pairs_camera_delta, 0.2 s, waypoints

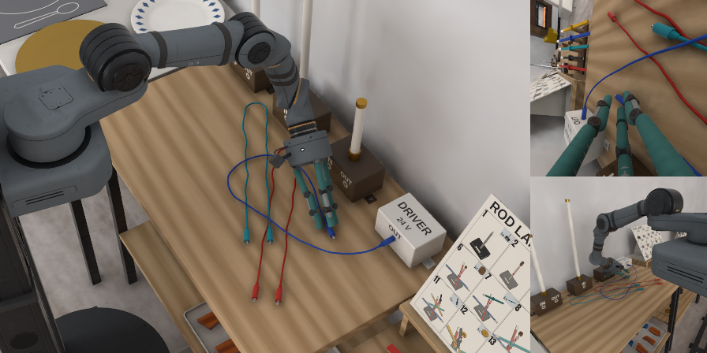R 140 100 1877, 26 96 0, -92 25 30, 27. Base. Camera 1523, 1 -65 -76

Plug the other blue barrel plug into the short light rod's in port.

position x=+1 y=+4 z=+3 rotation rx=+0.1 ry=-0.1 rz=-0.3 | base forward=+0 left=+0 turn_left=+0.0
